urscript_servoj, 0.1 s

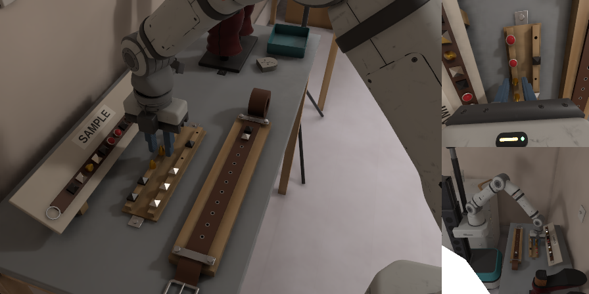R joints 28 42 92 0 46 67, 580 -283 35, 1 -1 -100, -100 10 -1, 27. Torso joints 403. Camera 329 241 586, 17 -70 -70, -97 -24 1
servoj([0.4967, 0.7322, 1.5973, -0.0029, 0.8040, 1.1722])
rq_move(193)
set_torso([0.403])

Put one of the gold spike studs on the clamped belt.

servoj([0.4971, 0.7388, 1.5991, -0.0014, 0.7940, 1.1706])
rq_move(192)
